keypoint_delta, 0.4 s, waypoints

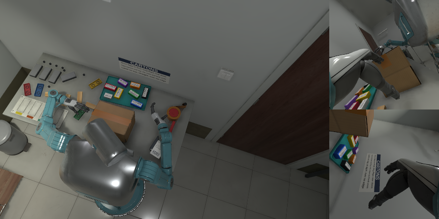R 89 1500 655, 29 48 83, -78 -38 50, 96, tips 15 -12 123, 22 106 124, 4 106 125. L -453 1620 676, 62 70 -34, -73 68 8, 96, tips 15 12 123, 21 -106 124, 5 -106 125. Base. Camera 1758, 7 91 40, 100 -8 0

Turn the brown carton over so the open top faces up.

R510485524472554444498555478t500500501i500500501m500500500 L500500500t500500500i500500500m500500500 B500500500
